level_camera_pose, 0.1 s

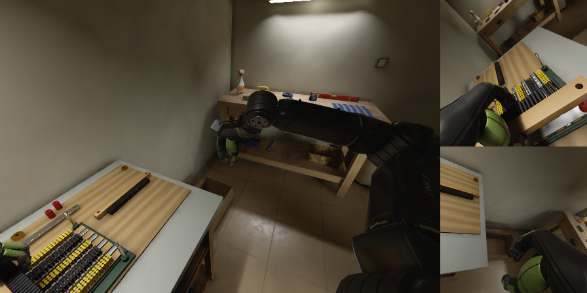R 26 328 438, 0 100 -1, -50 1 87, 30, tips 15 24 124, 24 69 125, 6 69 125, -10 40 66, -21 39 59. L -463 439 148, 1 100 1, -41 1 -91, 47, tips 15 -16 124, 24 -77 125, 6 -78 125, -10 -42 56, -22 -42 51. Base. Camera 590, 0 54 84, 100 0 0
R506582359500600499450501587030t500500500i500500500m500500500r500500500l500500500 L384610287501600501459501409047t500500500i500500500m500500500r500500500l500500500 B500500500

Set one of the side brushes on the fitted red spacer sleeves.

R506582359500600500450501587030t501500500 L384611287501600500459501409032t502477495i499512498m500511497r500501501
